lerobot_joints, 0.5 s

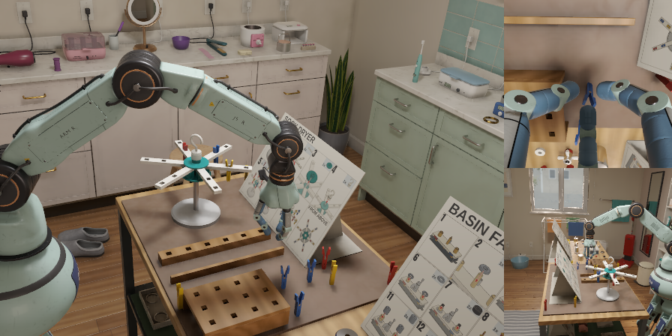R joints 20 42 74 3 61 8, 570 -208 150, 0 2 -100, 87 -49 -1, 21, tips 0 -19 147, 16 9 147, -16 9 147. Torso joints 320. Base. Camera 5 -1126 910, 41 78 -48, 90 -44 6
{"j1.pos": 20.5, "j2.pos": 42.3, "j3.pos": 73.8, "j4.pos": 2.7, "j5.pos": 60.5, "j6.pos": 7.5, "grip.pos": 15, "thumb_x.pos": 0.0, "thumb_y.pos": -18.7, "thumb_z.pos": 146.9, "index_x.pos": 15.6, "index_y.pos": 9.3, "index_z.pos": 146.7, "middle_x.pos": -15.7, "middle_y.pos": 8.9, "middle_z.pos": 146.9, "t1.pos": 320.3, "forward.pos": 0.0, "left.pos": 0.0, "turn_left.pos": 0.0}

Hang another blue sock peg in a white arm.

{"j1.pos": 25.1, "j2.pos": 47.4, "j3.pos": 69.2, "j4.pos": 2.8, "j5.pos": 59.8, "j6.pos": -7.9, "grip.pos": 15, "thumb_x.pos": 0.0, "thumb_y.pos": -18.4, "thumb_z.pos": 146.9, "index_x.pos": 15.9, "index_y.pos": 9.0, "index_z.pos": 146.8, "middle_x.pos": -15.0, "middle_y.pos": 8.2, "middle_z.pos": 146.8, "t1.pos": 320.3, "forward.pos": 0.1, "left.pos": 0.0, "turn_left.pos": 0.0}
